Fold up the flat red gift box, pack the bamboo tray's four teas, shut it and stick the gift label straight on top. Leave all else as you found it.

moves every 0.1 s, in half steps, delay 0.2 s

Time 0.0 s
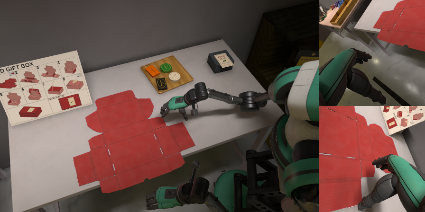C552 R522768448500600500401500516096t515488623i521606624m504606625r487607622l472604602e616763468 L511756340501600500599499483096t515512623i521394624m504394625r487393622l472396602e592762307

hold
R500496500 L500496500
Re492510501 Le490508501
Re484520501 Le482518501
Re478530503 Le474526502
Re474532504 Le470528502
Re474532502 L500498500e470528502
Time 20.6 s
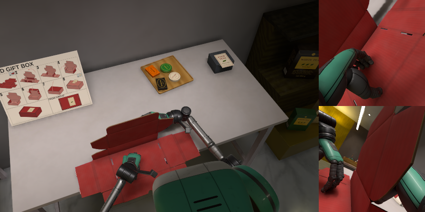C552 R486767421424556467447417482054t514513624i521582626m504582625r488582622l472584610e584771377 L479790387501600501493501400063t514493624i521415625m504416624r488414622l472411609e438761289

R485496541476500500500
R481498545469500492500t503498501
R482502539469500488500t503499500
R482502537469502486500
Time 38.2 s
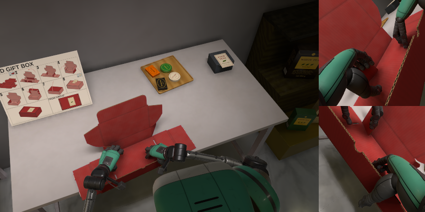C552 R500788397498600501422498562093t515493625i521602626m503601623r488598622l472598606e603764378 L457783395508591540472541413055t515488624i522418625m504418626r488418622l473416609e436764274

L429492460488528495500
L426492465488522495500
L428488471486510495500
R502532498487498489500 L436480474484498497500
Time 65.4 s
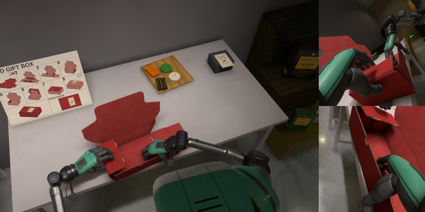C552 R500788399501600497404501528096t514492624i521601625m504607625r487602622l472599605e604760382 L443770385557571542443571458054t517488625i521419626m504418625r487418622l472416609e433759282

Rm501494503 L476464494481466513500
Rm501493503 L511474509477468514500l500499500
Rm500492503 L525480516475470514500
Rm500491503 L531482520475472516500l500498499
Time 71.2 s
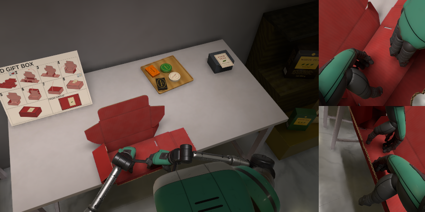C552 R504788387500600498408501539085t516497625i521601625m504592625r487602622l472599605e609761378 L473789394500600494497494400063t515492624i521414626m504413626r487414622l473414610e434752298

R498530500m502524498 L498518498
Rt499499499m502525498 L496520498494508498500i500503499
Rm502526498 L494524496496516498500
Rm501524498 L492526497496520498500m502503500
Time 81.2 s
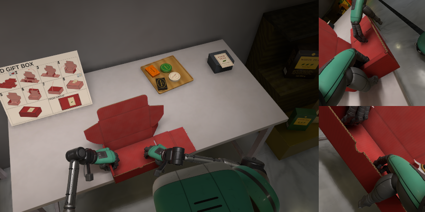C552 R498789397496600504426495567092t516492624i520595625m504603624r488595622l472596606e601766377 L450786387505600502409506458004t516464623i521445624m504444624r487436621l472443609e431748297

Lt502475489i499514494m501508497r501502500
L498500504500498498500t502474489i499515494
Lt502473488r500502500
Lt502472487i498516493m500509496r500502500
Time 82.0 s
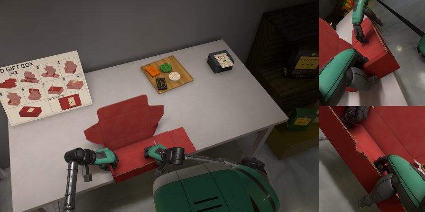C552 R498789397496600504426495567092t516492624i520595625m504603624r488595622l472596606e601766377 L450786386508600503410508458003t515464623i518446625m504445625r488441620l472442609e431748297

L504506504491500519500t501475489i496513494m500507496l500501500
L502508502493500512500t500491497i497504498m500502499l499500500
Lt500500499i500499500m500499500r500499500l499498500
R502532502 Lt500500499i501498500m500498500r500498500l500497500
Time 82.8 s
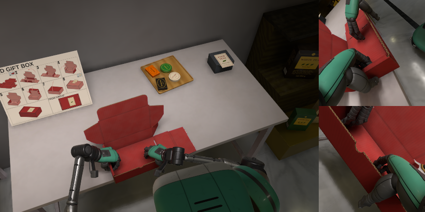C552 R498789397496600504426495567092t516492624i520595625m504603624r488595622l472596606e601766377 L451786387494600497410493458009t516467623i523443625m504442624r488439620l473441609e431746300

Lr500491501l500490500
Lt499504501i498494500r500496501
Lr500501501
hold
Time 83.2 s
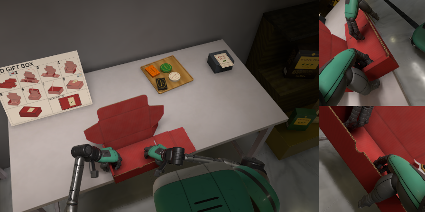C552 R498789397496600504426495567092t516492624i520595625m504603624r488595622l472596606e601766377 L451786387494600497410493458030t516477624i522432626m504432625r488429621l473429609e431746300

hold
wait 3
L496504506
Le496494500
hold
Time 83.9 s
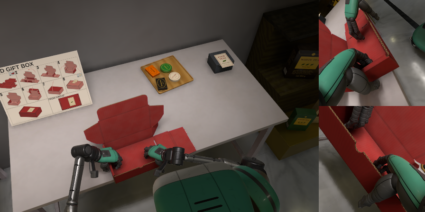C552 R498789397496600504426495567092t516492624i520595625m504603624r488595622l472596606e601766377 L451786387494600497410493458030t515476624i521431625m504431625r488430622l473429609e431746300

hold
hold
L498468502
L496432502
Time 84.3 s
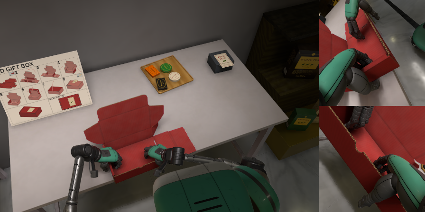C552 R498789397496600504426495567092t516492624i520595625m504603624r488595622l472596606e601766378 L450786387494600497410493458030t515476624i521431625m504431625r488430622l473428609e431745300

L490406505502500498500
L482410503502500496500
L470448500503500492500
L462496498503500490500
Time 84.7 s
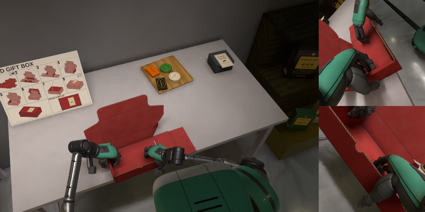C552 R498789397496600504426495567092t516492624i520595625m504603624r488595622l472596606e601766378 L450772387495600498410494458030t515476624i521431625m504431625r488430622l473428609e429740301

L470526500501500492500
L486528503
L496528506
L498532504
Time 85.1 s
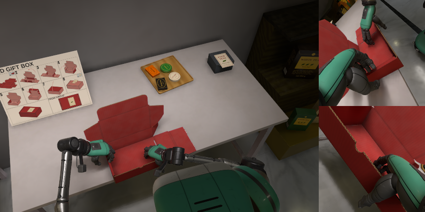C552 R498789397496600504426495567092t516492624i520595625m504603624r488595622l472596606e601766378 L444770386500600500409500457029t515476624i521431625m504431625r488431622l473428609e428740300

L496536504498500500500
L494538502i500497502m500498501
L492540503
L492542503i499495503m500496502
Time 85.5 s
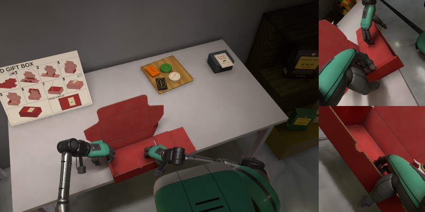C552 R498789396496600504426495567093t516492624i520596625m504604624r488595622l472596606e601766377 L445770386502600501409502458027t515476624i521434623m504433624r488431622l473428609e429741300

Li499494503m500495502
L492542503i499493503
Li500492503m500495502
Li500491503m499495502
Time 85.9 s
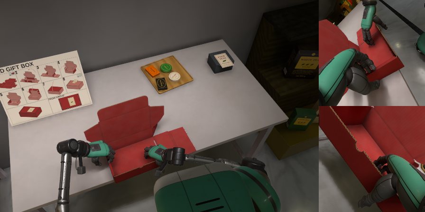C552 R498789396496600504426494567093t516492624i520597625m504604624r488595622l472596606e601766377 L445770386503600502409503458027t515476624i521434624m504432625r488431622l473428609e429741300

hold
R500520504t499499500i501502501m500498502r500502500l500501499 L492536505i500490502
R500506504t499500500i501496500m500494501r500498500l500499500 L492528505i500490502m500496501
R498490504i501495500m500488501r500496500l500499501 L494520504i500490502
R500474500493496492500i500496500m500486501l500496502 L496514504i500490502
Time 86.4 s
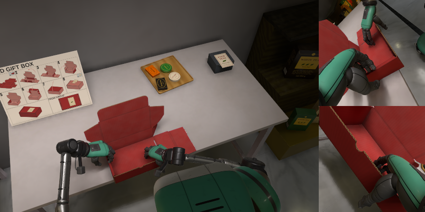C552 R499788396497600503426496567095t515492624i521597626m504605624r488595622l472596606e600766378 L445770386503600501409503458030t515476624i521433625m504429626r488431622l473428609e428741300

R511456487492490495500t500502500m500499500l500497501 L498512504m500499501
R525450478488484495500t500511502i500495501m500501501l500498501 Lm500501500
R531462484484476495500t500501500i500498500m500497500 Li499493500
R530478496482470495500t500503499i500498499m500495500 Li500504499m499501501
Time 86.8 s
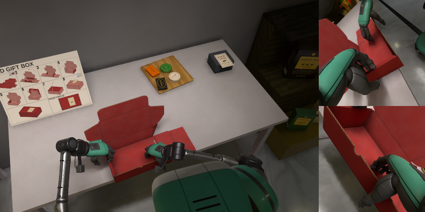C552 R501781394501600497422502563084t515495625i521592626m504597625r488591622l472593608e600764381 L444770387502600500409502458034t515476624i521424627m504429625r488431622l473428609e428741300

R528488502482468495500m500495500 Li500507498
R528488502482468495500t500503499m500498500
R528488500480470495500t500505500 Li500503499
R526490498482474497500t500514501i500493501m500496500 Lm500500501
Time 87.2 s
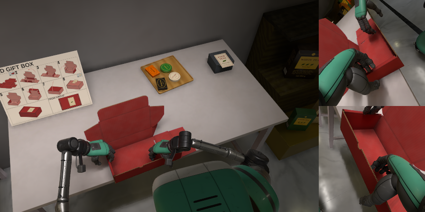C552 R508777393506599486411512543077t515499624i521590625m504591625r488591622l472593608e605759383 L445770387501600500409501458031t515476624i521429625m504430625r488431622l473428609e428741300

R519494491488484499500t500503500i500500501m501500500 L498512498498502502500
R513498483494496498500m500501500 L500512496498504502500
R509500477498502498500i500502500 L502512496498506502500
R505500478500506500500 L504512494498506500500
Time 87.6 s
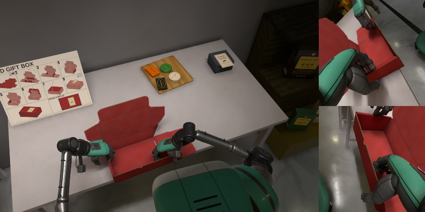C552 R512775391510597478406516531070t515505624i521591626m504590625r488591622l472593608e608757383 L445770387501600501409501459030t515476625i521430625m504431625r488431622l473428609e428741300

R505502480500506500500i500498500 L504512494496506500500
R505502482498506500500 L504512494496506500500
Ri500497500 L502512496498504502500
Ri500496500
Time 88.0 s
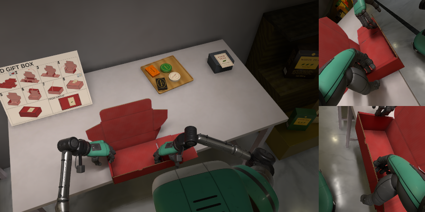C552 R513775386509597477407516534073t515503624i521593625m504590625r488591622l472593608e610757382 L445770386501600500407501463029t515476625i521430625m504432625r488431622l473428609e429741300

R500502498 Lm500497502
hold
R498496502t500504500i500498500m500497500r500498500l500498501 L498508498
R495470514t500506500i500499500m500495500r500496500l500495501 L496490500496502502500m501496502
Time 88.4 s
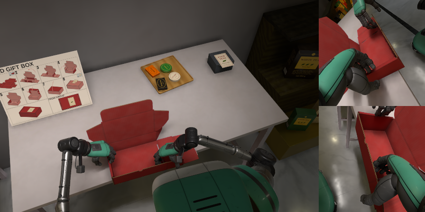C552 R513775386508597477408516535073t515503624i521591625m504590625r488591622l472593608e610757381 L445770386501600501407501464029t515476625i521430625m504432625r488431622l473428609e429741300

R492442527t500506500m500495500r500496500 L498472506498504502500t500503500i500498500m501494502r500497500l500497500e499476514
R492424527t500505500m500495500r500496500l500494500 L521466519500500500500t500505500i500495500m500493500r500495500l500495500
R497424520502502500500t500504500i500496500m500499500r500494500 L548474527502494502500m500497499
R520456529508506505500t501515499i500489500m500496499 L568490534504490502500
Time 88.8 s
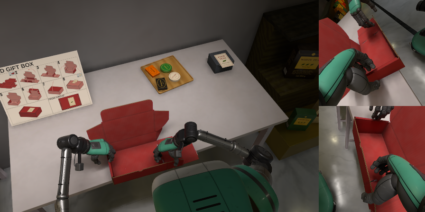C552 R512765390508597477408516535063t515510624i521590625m504585625r488587622l472587609e605755386 L446766388500600500407500464036t515478625i521428625m504426627r488428622l473426609e429738302

R541492547513512513500t500501500i500495500m500498500 L573500537506486502500m500501499
R560518562517518519500t500502500i500497500m500498500 L570512536506486500500
R565522570522520523500t499494500e603494425 L564520532506488502500
R567524572524520525500t500496500i500499500e582518407 L539546520
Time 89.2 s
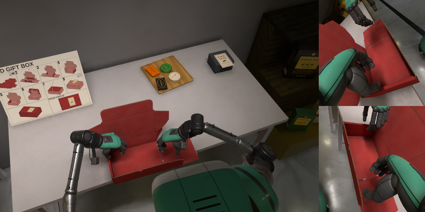C552 R518761399499599484410506543052t515516624i521583625m504582625r488582622l472584609e615751382 L460765395499600503410501457040t515480624i521425625m504425625r488426622l473424609e432740306

R567524576522520525500 L514570507
R558526588517514521500 L498584500500498498500
R541524602513504519500 L496582500
R513524609505488514500 L498576500500500500500e507522488
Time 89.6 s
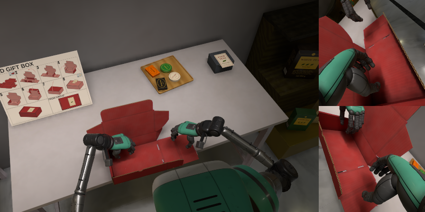C552 R531766415481598500417484553055t515512624i521582625m504582625r488582622l472584609e627757364 L465777397499600504411501454040t515481624i521425625m504425625r488426622l473424609e435745306

R489520611499474510500 L498568500
R469516602499466508500 L498552500
R457514585498464506500e429492581 L498538500
R442512562500462504500 L500536496
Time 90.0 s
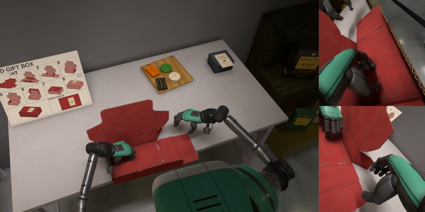C552 R530770437473596497411476540055t515512624i521582625m504582625r488582622l472584609e622755374 L465789398498600505411501454041t516481624i521425625m504425625r488426622l473424609e436749305

R429512543502462502500 L498536496
R422510533506462500500 Lt500497500i501500500
R424512527506462500500 Lt501492499i501502500m500502499
R437526516506468500500 Lt501488499i500505500m500503500
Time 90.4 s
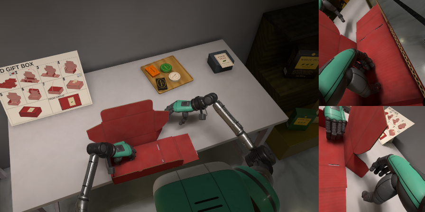C552 R518771446473596491404474514055t515512624i521582625m504582625r488582622l472584609e604755387 L465789398498600505412500453041t515482624i520426625m504425625r488426622l473424609e436749305

R454546501504476500500 Lt501487499i500506500m500503500
R475558490502488500500
R489558483 Lt501489499
R509542481498514500500 Lt500491499i500505500m500499500
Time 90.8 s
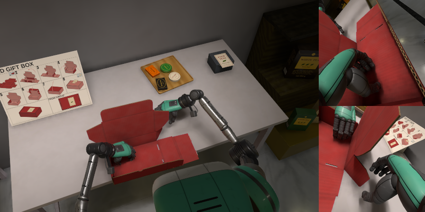C552 R508779446475596489403474496055t515512624i521582625m504582625r488582622l472584609e592756391 L465789397498600505412501453039t515481624i521425625m504429625r488426622l473424609e436749305

R523522482494528502500 Lt500494499i500504500
R531506484492536503500 Lt500495500i500503500m500498500
R533502484492538503500 Lt500496500
R535500478494538500500 L498536498i501502500
